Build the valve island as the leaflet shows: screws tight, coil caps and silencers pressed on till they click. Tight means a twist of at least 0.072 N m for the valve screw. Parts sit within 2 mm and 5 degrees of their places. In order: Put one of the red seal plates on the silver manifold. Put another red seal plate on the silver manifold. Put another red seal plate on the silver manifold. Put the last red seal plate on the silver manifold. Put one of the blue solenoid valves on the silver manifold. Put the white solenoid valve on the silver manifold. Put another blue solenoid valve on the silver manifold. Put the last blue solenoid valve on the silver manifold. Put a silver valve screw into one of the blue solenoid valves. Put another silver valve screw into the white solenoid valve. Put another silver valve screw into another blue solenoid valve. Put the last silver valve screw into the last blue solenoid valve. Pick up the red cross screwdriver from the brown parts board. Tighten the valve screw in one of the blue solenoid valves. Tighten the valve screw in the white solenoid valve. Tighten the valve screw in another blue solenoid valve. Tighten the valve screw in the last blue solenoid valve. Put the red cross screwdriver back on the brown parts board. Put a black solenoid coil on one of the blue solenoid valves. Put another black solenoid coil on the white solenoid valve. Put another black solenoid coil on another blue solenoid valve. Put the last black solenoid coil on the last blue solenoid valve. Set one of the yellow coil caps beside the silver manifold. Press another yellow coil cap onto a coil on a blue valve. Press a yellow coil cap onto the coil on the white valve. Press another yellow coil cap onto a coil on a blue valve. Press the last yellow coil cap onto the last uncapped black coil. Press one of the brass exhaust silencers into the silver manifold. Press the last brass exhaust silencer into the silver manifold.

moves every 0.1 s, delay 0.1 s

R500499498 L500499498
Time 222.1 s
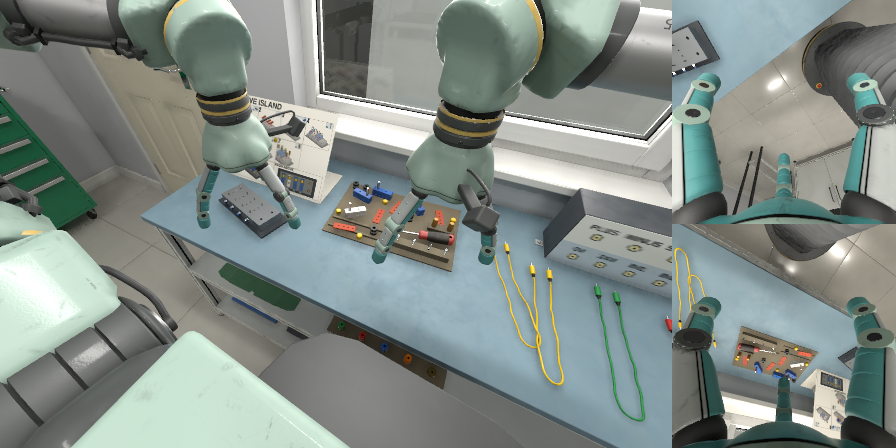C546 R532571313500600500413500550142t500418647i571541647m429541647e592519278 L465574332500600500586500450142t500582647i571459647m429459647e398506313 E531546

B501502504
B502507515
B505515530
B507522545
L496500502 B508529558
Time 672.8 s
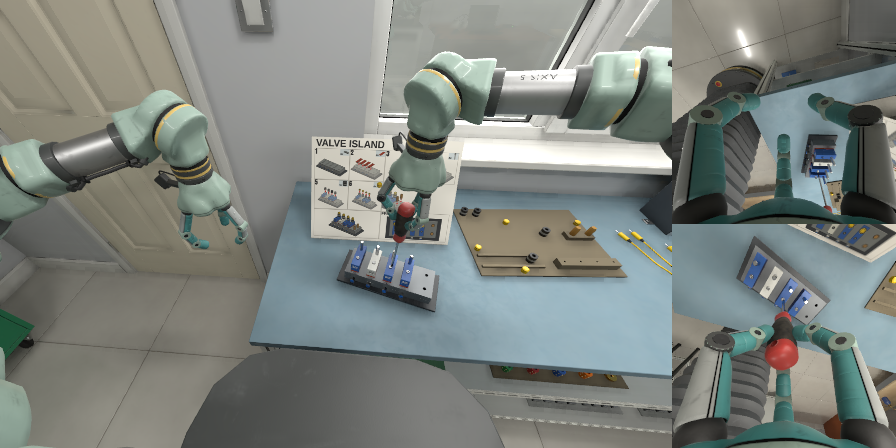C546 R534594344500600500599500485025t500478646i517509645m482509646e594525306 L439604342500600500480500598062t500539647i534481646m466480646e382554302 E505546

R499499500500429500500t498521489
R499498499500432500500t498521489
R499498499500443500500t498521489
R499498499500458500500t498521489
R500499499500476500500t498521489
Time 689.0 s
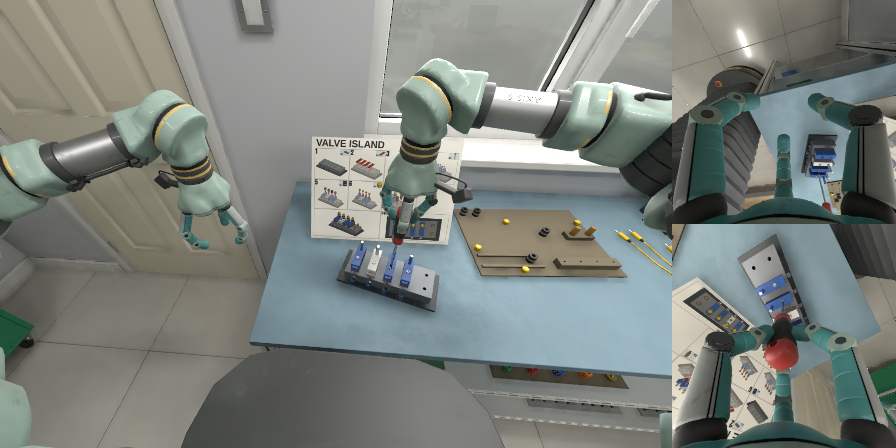C546 R533595344502600499401502486025t500478646i517509645m481509646e594536310 L439604342500600500480500598062t500539647i534481646m466480646e382554302 E505546

R501500501500562501500t498522489
R501499500500551500500t498522489
R501499500500532500500t498522489
Rt498522489
Rt498522489
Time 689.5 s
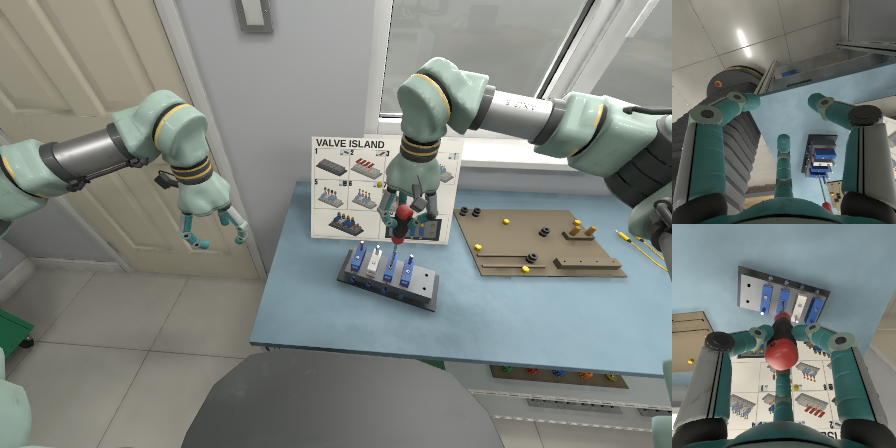C546 R533595344500600498420501561025t500478645i517509645m481509646e594541311 L439604342500600500480500598062t500539647i534481646m466480646e382554302 E505546

R501499499500500500500t498522489
Rt498522489
Rt498522489
R501497498t498522489
R502494498500497500500t498522489
R502494497500484500500t498522489m521479484
R501495497500467500500t498522489
R500498497500450500500t498522489
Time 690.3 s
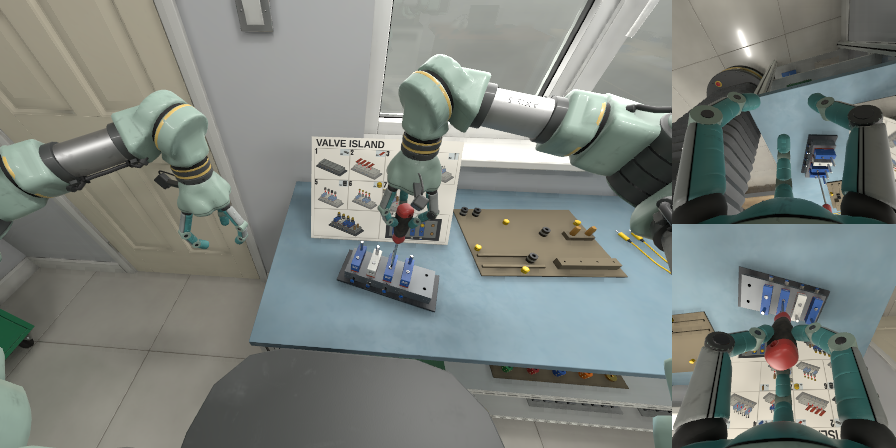C546 R533594344500600498420501560025t500478646i517509645m481509646e594540310 L439604342500600500480500598062t500539647i534481646m466480646e382554302 E505546

R500498497500438500500t498522489
R501498497500432500500t498522489
R502499497500430500500t498522489
R503498497500430500500t498522489
R503499498500430500500t498522489
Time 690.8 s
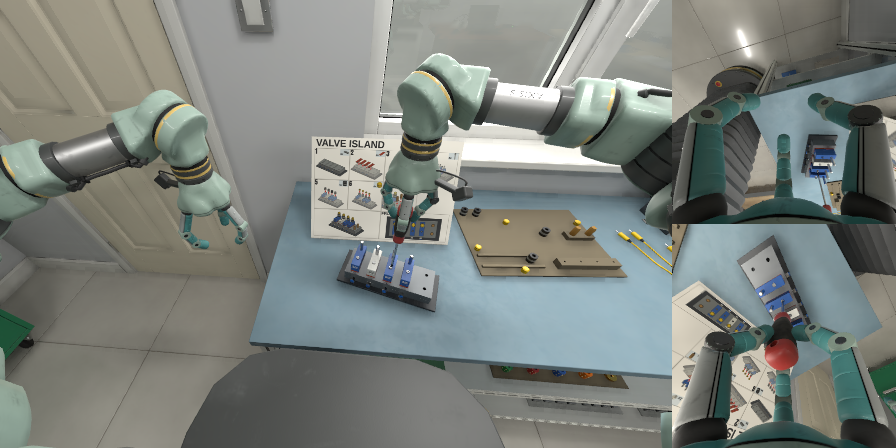C546 R533594344502600499405501468025t500478646i517509645m481509646e594535309 L439604342500600500480500598062t500539647i534481646m466480646e382554302 E505546

R503498498501430500500t498522489
R503499498500429500500t498522489
R503498499500429500500t498522489
R503499499500430500500t498522489
R502498500501430500500t498522489
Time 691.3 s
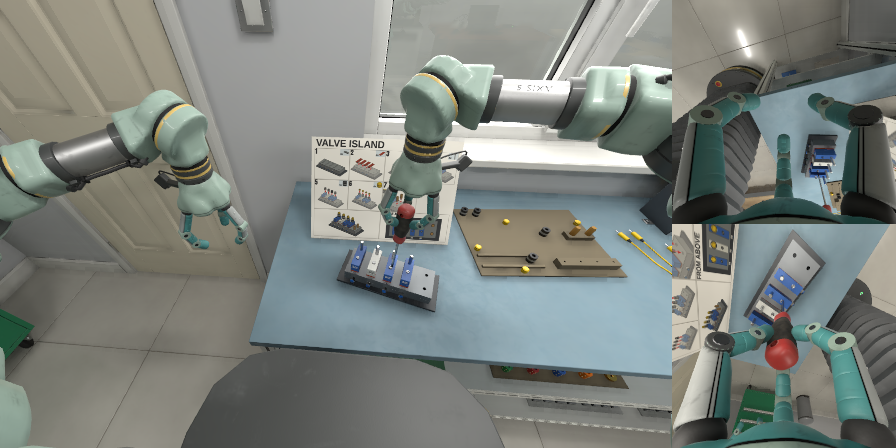C546 R534594343502600501487501401025t500478646i517509645m481509646e594530308 L439604342500600500480500598062t500539647i534481646m466480646e382554302 E505546

R502498500501430500500t498522489
R502498500500429500500t498522489
R501498501500429500500t498522489
R501499501500429500500t498522489
R500499501500430500500t498522489
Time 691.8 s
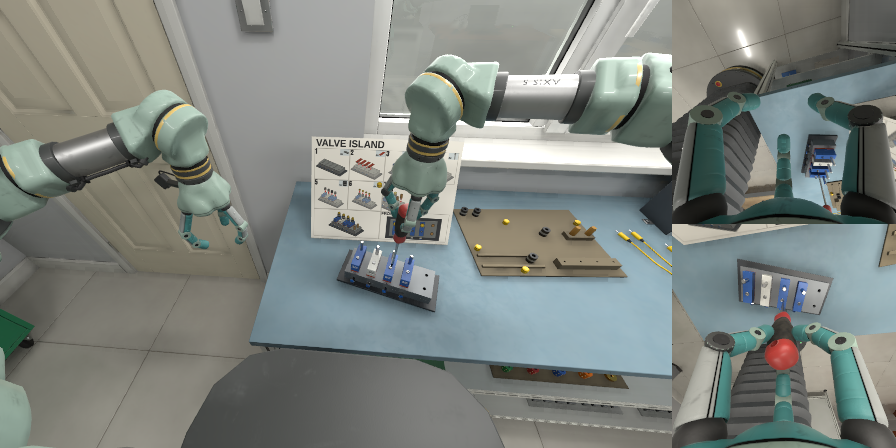C546 R535594344500600501583501444025t500478646i517509645m481509646e595526306 L439604342500600500480500598062t500539647i534481646m466480646e382554302 E505546

R500499500500430500500t498522489
R500498500501430500500t498522489
R500498500501429500500t498522489
R499498500500431500500t498522489
R499499500500443500500t498522489
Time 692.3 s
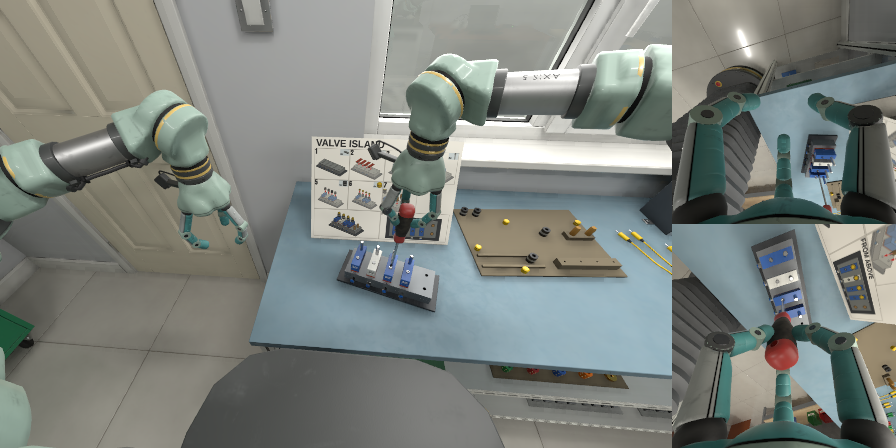C546 R534594345498600501587501549025t500478646i517509645m481509646e594524306 L439604342500600500480500598062t500539647i534481646m466480646e382554302 E505546

R499499499500458500500t498522489
R500499499500476500500t498522489i489492494
Rt498522489
Rt498522489
Rt498522489
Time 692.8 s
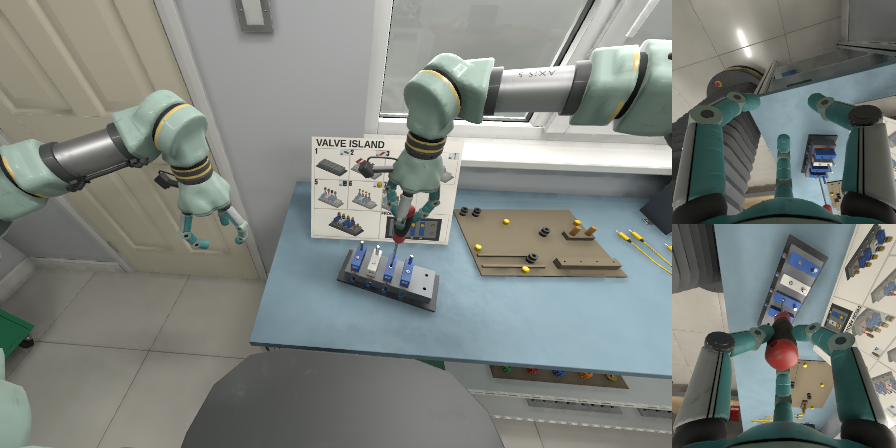C546 R534594345498600499543501590025t500478646i517509645m481509646e593523306 L439604342500600500480500598062t500539647i534481646m466480646e382554302 E505546

Rt498522489
Rt498522489
Rt498522489
Rt498522489
R500498499t498522489
Rt498522489
R500501499t498522489m521480485
R500504499500502500500t498522489
R501504498500511500500t498522489m521480484
R502501499500523500500t498522489
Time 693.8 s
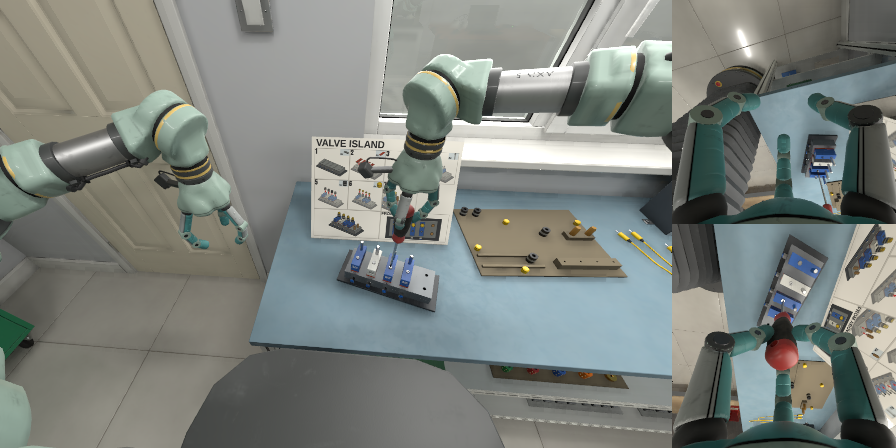C546 R534595345498600499544502590025t500478646i517509645m481509646e592523307 L439604342500600500480500598062t500539647i534481646m466480646e382554302 E505546

R503499498500540500500t498522489
R503499498500554500500t498522489
R503500497500563500500t498522489
R503500497500565500500t498522489
R502499497500565500500t498522489
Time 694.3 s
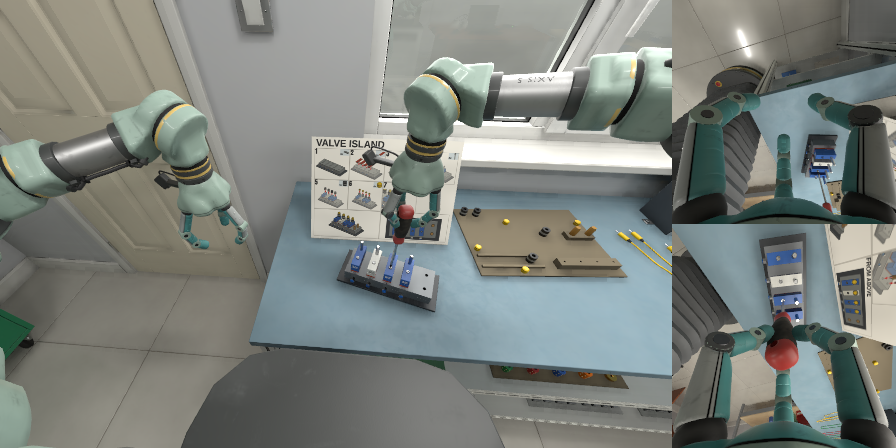C546 R534595345499600500589501546025t500478645i517509645m481509646e593525307 L439604342500600500480500598062t500539647i534481646m466480646e382554302 E505546

R502499497500565500500t498522489
R502499497500566500500t498522489
R501500496500565500500t498522489
R500499496500559500500t498522489
R500499497500549500500t498522489
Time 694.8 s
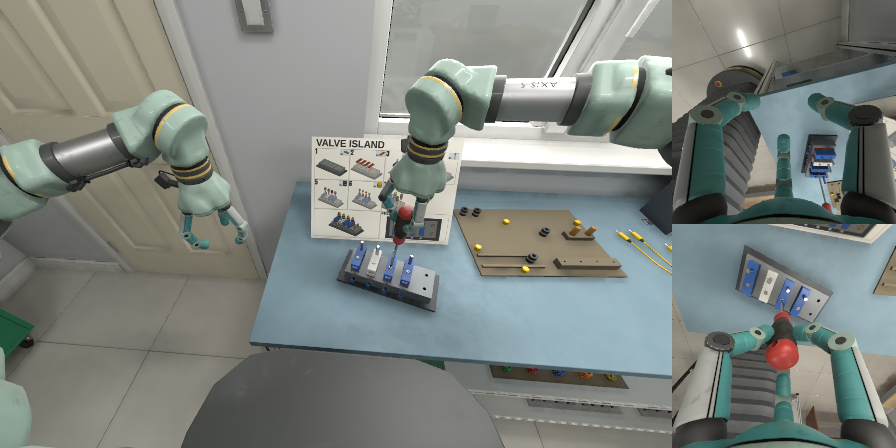C546 R535595344499600501590501457025t500478645i517509645m481509646e595527307 L439604342500600500480500598062t500539647i534481646m466480646e382554302 E505546

R501499498500531500500t498522489
R501499499500515500500t498522489
Rt498522489
Rt498522489
Rt498522489
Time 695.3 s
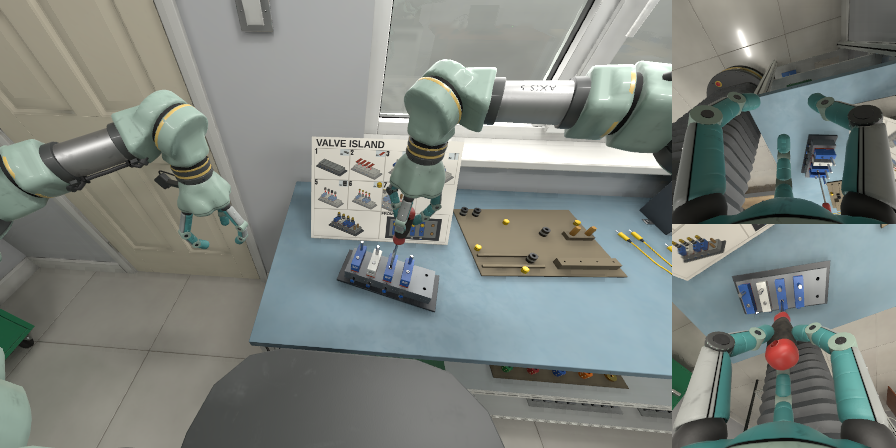C546 R535595344500600501553501415025t500478645i517509645m481509646e595528307 L439604342500600500480500598062t500539647i534481646m466480646e382554302 E505546

R500499498500501500500t498522489
R500499498500511500500t498522489
R500499498500522500500t498522489
R500499498500534500500t498522489
R500500497500542500500t498522489
R500500497500546500500t498522489
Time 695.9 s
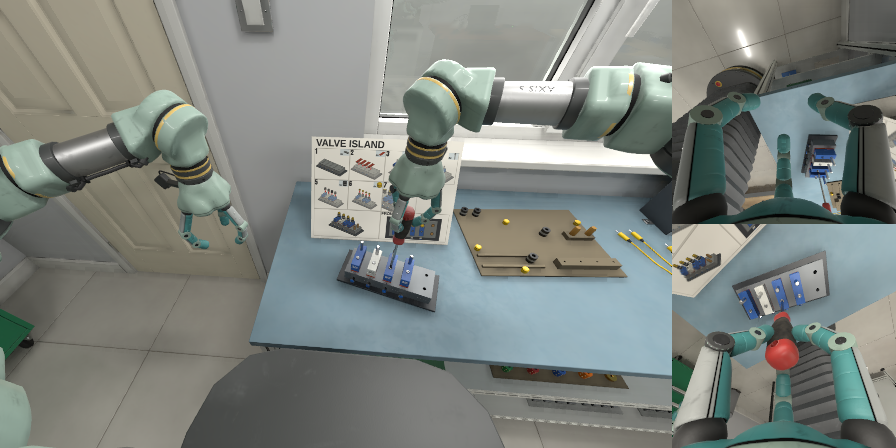C546 R534595344500600501532501405025t500478645i517509645m481509646e595529307 L439604342500600500480500598062t500539647i534481646m466480646e382554302 E505546

R500499497500547500500t498522489
R500499498500547500500t498522489
R499499499500547500500t498522489
R499499499500547500500t498522489
R499499498500547500500t499522489
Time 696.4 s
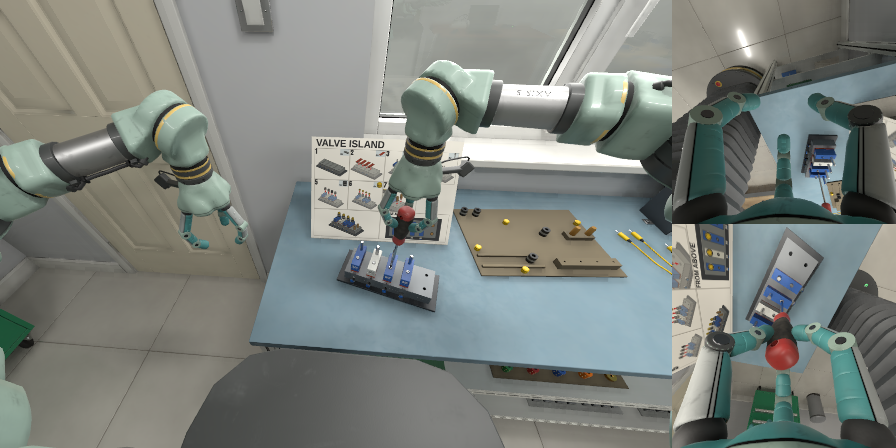C546 R534595343501600501460501408025t500478645i517509645m481509646e595532308 L439604342500600500480500598062t500539647i534481646m466480646e382554302 E505546

R500499498500547500500t499522489
R499500499500547500500t499522489
R499499500500547500500t499522489
R499499500500547500500t499522489i488493494m520479485
R500499499500547500500t499522489m521479484
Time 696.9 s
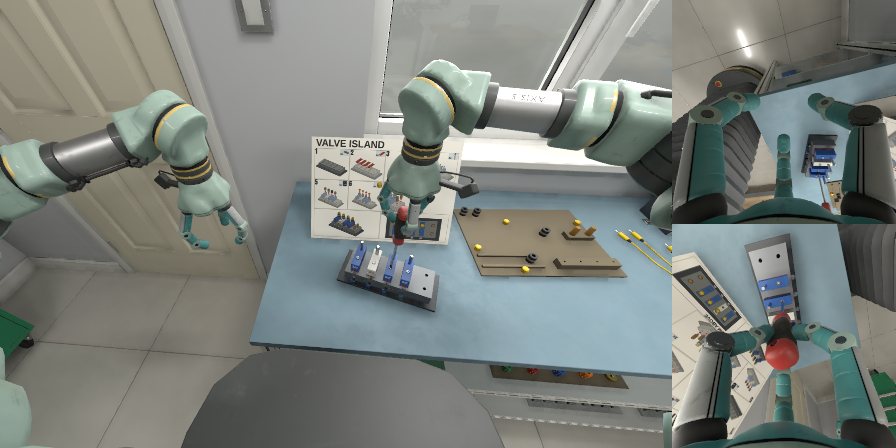C546 R533595343501600500409501459025t500478646i518508645m482510645e594535309 L439604342500600500480500598062t500539647i534481646m466480646e382554302 E505546

R500499500500548500500t499522489m521478484
R500499500500548500500t499522489i487494494m520478484
R500499500500547500500t499522489i486495494m518478485
R501499500500542500500t499522489i485496493m517477485
R501499500500535500500t499522488i484496493
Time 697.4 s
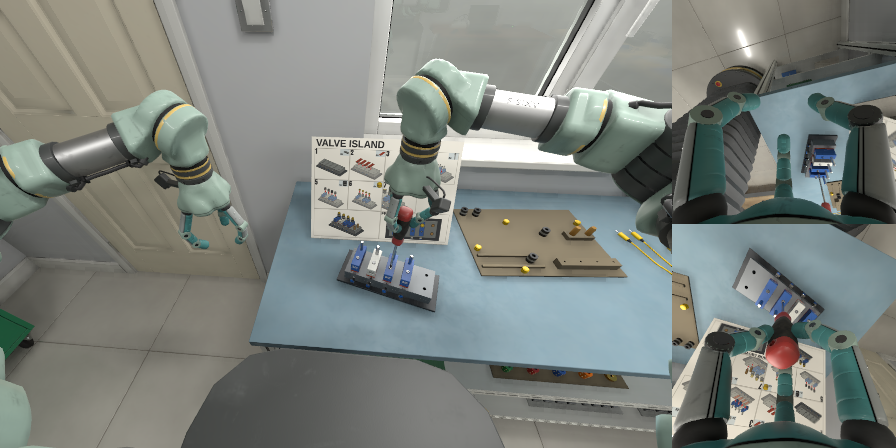C546 R533595344501600499405501531025t500478646i520507646m484511645e594539310 L439604342500600500480500598062t500539647i534481646m466480646e382554302 E505546

R501499500500522501500t499523488i483497493m517476484
R501499499500511500500t499523488m517476485
Rt499522488m516476485
hold
Rt499522489i482498493
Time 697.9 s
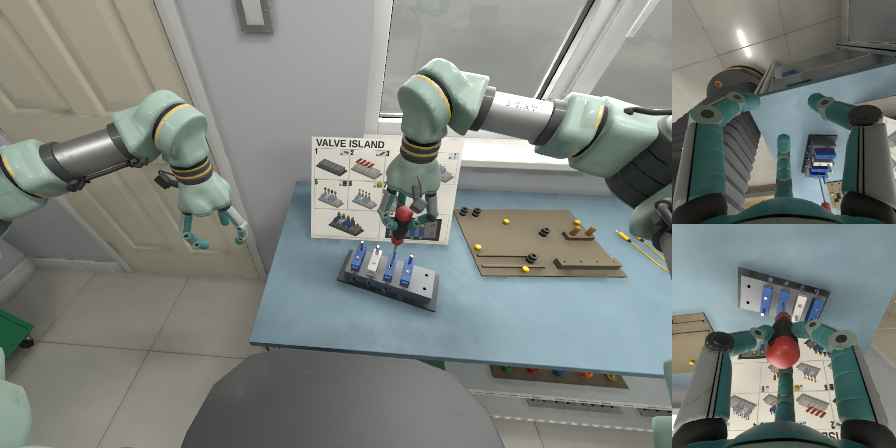C546 R533595344501600498420502560025t500479645i520506646m485512645e594541311 L439604342500600500480500598062t500539647i534481646m466480646e382554302 E505546

R501499499500500500500
Rt499522489i481499493
hold
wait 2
R501498498500481500500t499522488i480499492m515475485
R501497497500464500500
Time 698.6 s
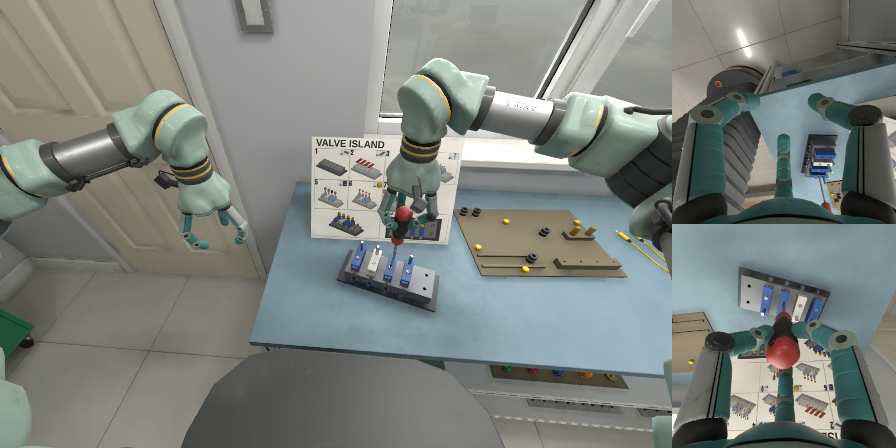C546 R533595344501600498419502559025t500479645i520507646m485512645e594541311 L439604342500600500480500598062t500539647i534481646m466480646e382554302 E505546

R501495497500466500500
R500494497
R500494498500496500500t499522489i487494493m522480485
hold
Rt499522489i489492494m523481485
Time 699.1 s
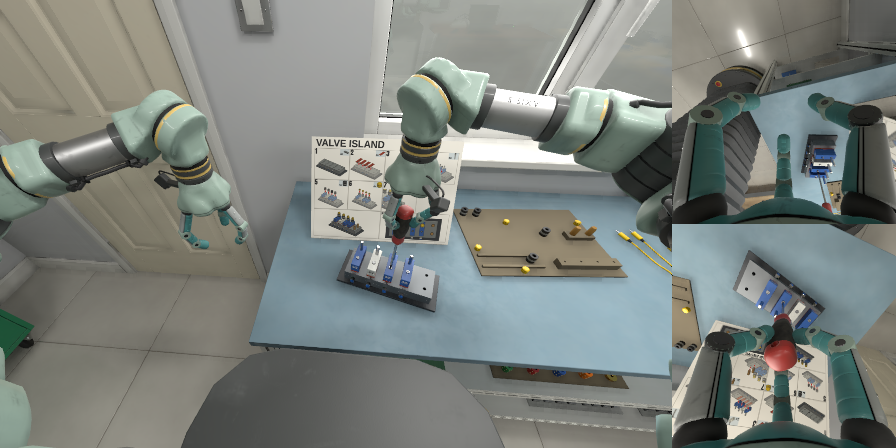C546 R533595343501600498404502527025t500479645i514512645m478508646e594539310 L439604342500600500480500598062t500539647i534481646m466480646e382554302 E505546

Rt499520489m524482484
R501499499t499520489i490490494m525482484
Rt498520490
Rt498520490i490490494m525482484
Rt498520490
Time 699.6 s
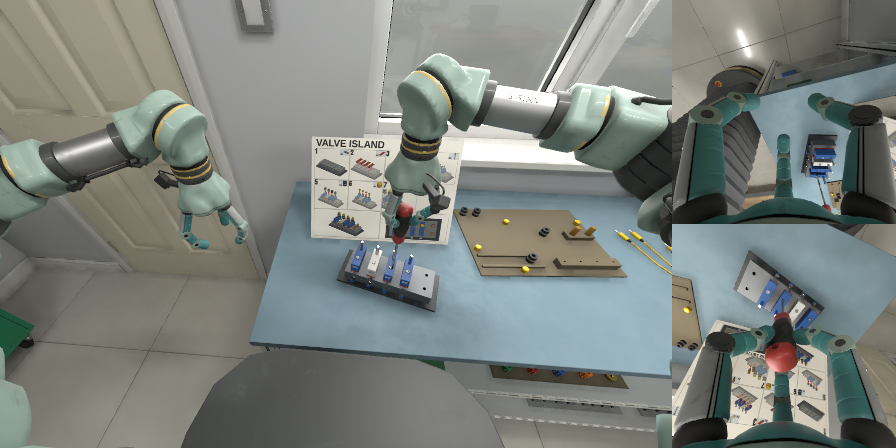C546 R533594344501600498404502527025t500480645i514512645m478508646e594538310 L439604342500600500480500598062t500539647i534481646m466480646e382554302 E505546

R501499498t498520490i490489494m526483483
Rt498520490
Rt498520490i490489493m527482482
Rt498520490
Rt498520490
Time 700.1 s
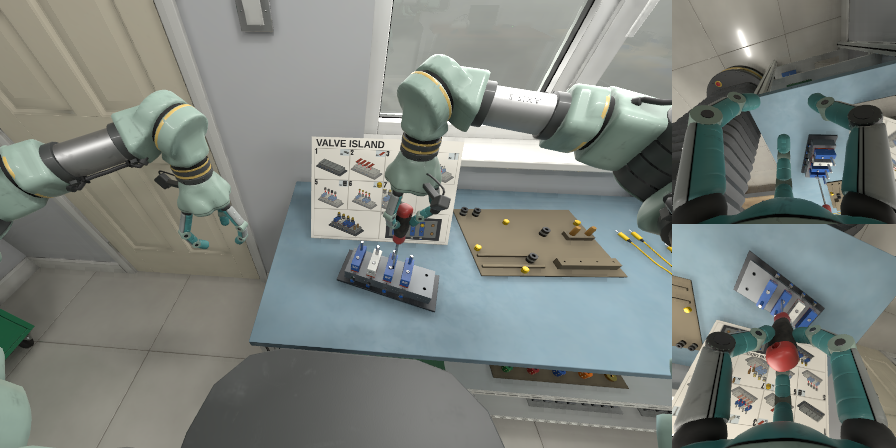C546 R533594344501600498404502527025t500480645i515511645m479509646e594538310 L439604342500600500480500598062t500539647i534481646m466480646e382554302 E505546

Rt498520490i488490493
R502498499501491500500t498520490
R503496498501476500500t498520490
R505495496500458500500t498520490
R507495495500444500500t498520490
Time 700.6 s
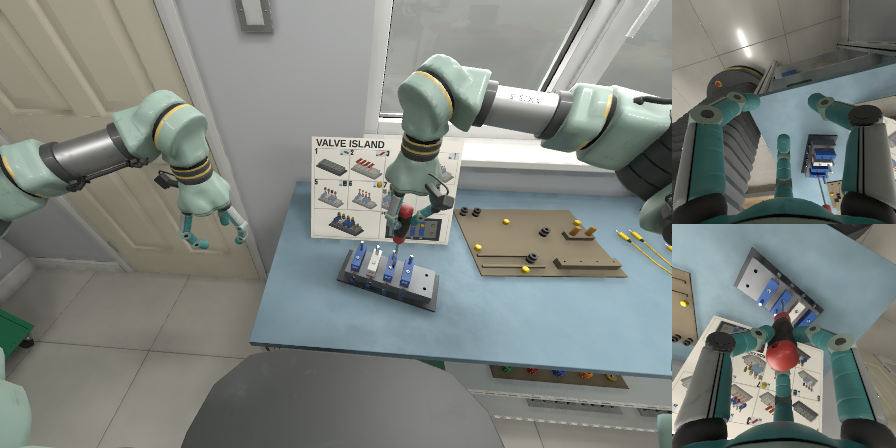C546 R533594344501600499402502522025t500479645i516510646m480510646e594537310 L439604342500600500480500598062t500539647i534481646m466480646e382554302 E505546

R509496494500436500500t498520490i488490493
R511497494500433500500t498520490
R513497494500432500500t498520490i488489493
R515498494500432500500t498520490
R515498494500432500500t498520490
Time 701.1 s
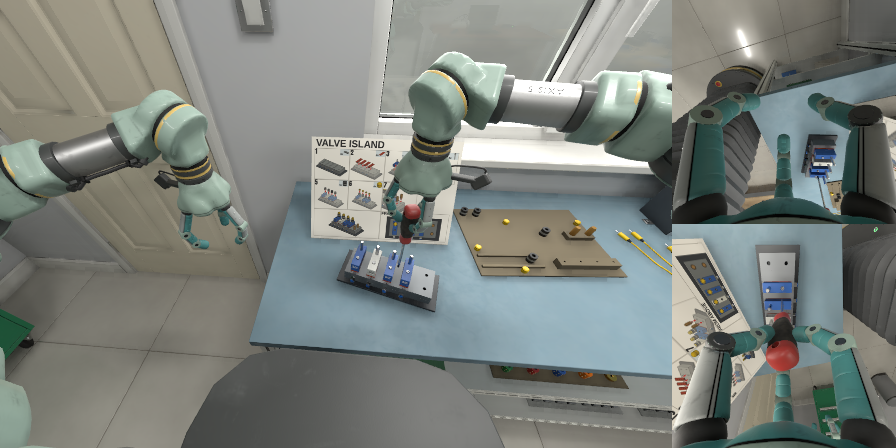C546 R537593342502600500430501428025t500479645i516510646m480510646e598532307 L439604342500600500480500598062t500539647i534481646m466480646e382554302 E505546

R514499495500433500500t498520489
R513499496501432500500t498520489i487490492
R512499497501432500500t498520489m525481482
R510498498500432500500t498520490
R507498499500432499500t498520490
